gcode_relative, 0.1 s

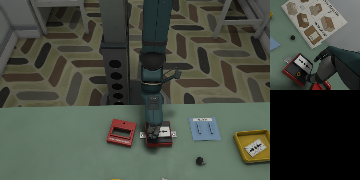R 67 -537 67, -3 -4 -100, 3 -100 4, 33, tips 15 13 124, 16 78 125, 7 45 70. Base. Camera 14 -859 701, -1 60 -80, 100 3 1

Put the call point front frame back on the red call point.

G91 G1 X-20.3 Y7.2 Z-4.7 A-2.4 B0.2 C-2.6 S27.7
M100 (middle) 0.0 -0.8 1.3
